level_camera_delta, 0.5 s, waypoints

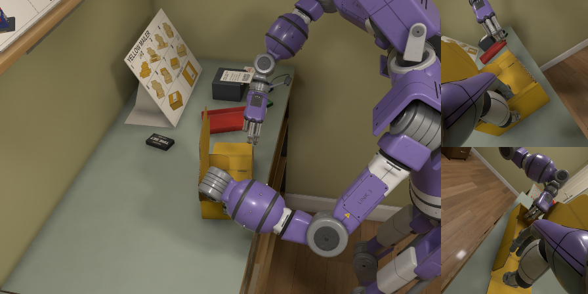R 68 1008 1354, -15 99 0, -22 -3 -98, 38, tips 15 20 125, 24 73 125, 6 74 126, -10 40 66. L -25 1061 1075, -3 100 1, -10 1 -99, 3, tips 15 -46 123, 23 -65 124, 6 -64 123, -10 -44 56. Base. Camera 1921, -2 61 79, 100 4 0

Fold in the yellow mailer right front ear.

R534500498501500498501t500500500r500500499 L501516500499499498497t505469483i499513496m500512495r500501500 B500500500
